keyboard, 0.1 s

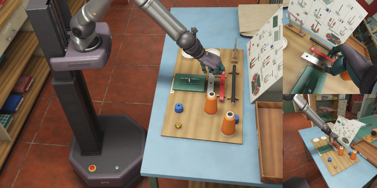R 202 1080 1123, 1 100 9, 98 0 -20, 38, tips 15 20 124, 24 73 125, 6 73 125, -10 40 66, -21 39 60. Base. Camera 1186, -8 73 68, 99 11 0

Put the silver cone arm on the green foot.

> f5
